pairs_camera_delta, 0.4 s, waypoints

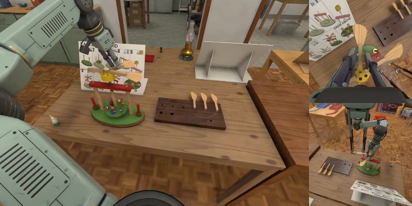R -170 -173 610, 23 50 84, 75 46 -47, 22. Base. Camera 592, 0 -72 -69

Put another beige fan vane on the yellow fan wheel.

position x=-2 y=-13 z=-20 rotation rx=-1.0 ry=+3.4 rz=+5.0 | base forward=+0 left=+0 turn_left=+0.0
